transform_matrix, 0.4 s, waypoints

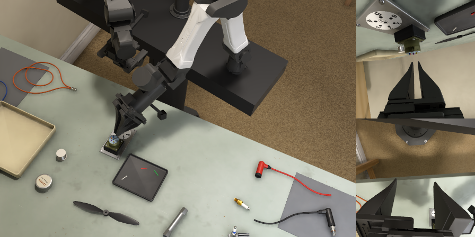R 271 19 110, -5 1 -100, -2 100 1, 75. L 508 155 80, 83 -27 -48, 34 94 7, 9. Camera 1047 643 1225, -50 -27 -82, -57 82 8
right matrix: -0.999 -0.016 -0.047 0.271 -0.017 1.000 0.009 0.019 0.047 0.009 -0.999 0.110; gripper: 0.075
left matrix: -0.431 0.345 0.834 0.508 0.224 0.936 -0.271 0.155 -0.874 0.070 -0.480 0.080; gripper: 0.009

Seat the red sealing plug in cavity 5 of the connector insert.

right matrix: -0.999 -0.016 -0.047 0.271 -0.017 1.000 0.008 0.019 0.047 0.009 -0.999 0.110
left matrix: -0.602 0.488 0.632 0.518 0.519 0.841 -0.155 0.194 -0.607 0.234 -0.760 0.087
